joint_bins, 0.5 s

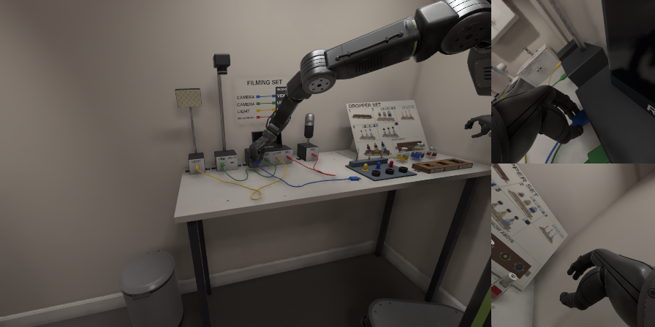R joints -23 7 0 123 0 -17 0, 461 -213 966, 72 -5 -69, 69 11 71, 30, tips 12 18 104, 20 61 105, 5 61 105, -8 33 56, -18 33 50. L joints 39 74 -76 60 53 -62 119, 341 703 863, 4 3 -100, 38 -92 -2, 15, tips 11 -25 104, 20 -52 106, 5 -53 106, -9 -36 47, -18 -35 43. Torso joints 830. Base. Camera -534 620 1164, 93 14 -33, 14 -99 -4

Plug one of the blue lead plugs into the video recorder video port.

128 128 128 128 128 128 128 96 128 128 128 128 128 128 128 128 128 128 128 128 128 128 128 128 127 128 127 128 128 129 2 128 128 128 128 128 128 128 128 128 128 128 128 128 128 128 128 128 128 128
